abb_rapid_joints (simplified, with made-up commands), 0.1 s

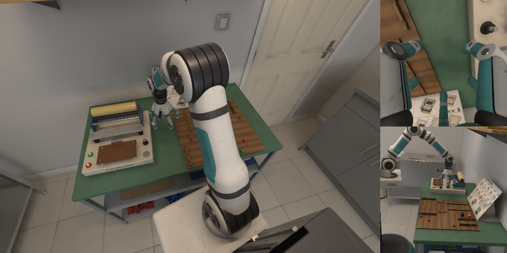R joints -1 28 102 0 50 -7, 595 14 157, 0 0 -100, 99 15 0, 111, tips 0 -67 147, 57 -19 147, 36 49 147, -37 51 147, -59 -19 147. Torso joints 697. Base. Camera 11 152 819, 57 -29 -77, -45 -89 0
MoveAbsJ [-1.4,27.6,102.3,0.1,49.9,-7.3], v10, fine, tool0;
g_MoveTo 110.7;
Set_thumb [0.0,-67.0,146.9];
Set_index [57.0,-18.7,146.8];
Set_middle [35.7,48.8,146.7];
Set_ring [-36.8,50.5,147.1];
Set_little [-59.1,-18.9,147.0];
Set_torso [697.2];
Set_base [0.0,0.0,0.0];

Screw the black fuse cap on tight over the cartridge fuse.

MoveAbsJ [1.1,28.0,101.8,0.1,50.1,-15.8], v150, fine, tool0;
g_MoveTo 92.5;
Set_thumb [0.0,-59.0,146.9];
Set_index [46.0,-14.7,146.8];
Set_middle [28.7,39.8,146.7];
Set_ring [-30.3,41.5,147.1];
Set_little [-48.1,-15.9,147.0];
Set_base [0.0,0.2,0.0];
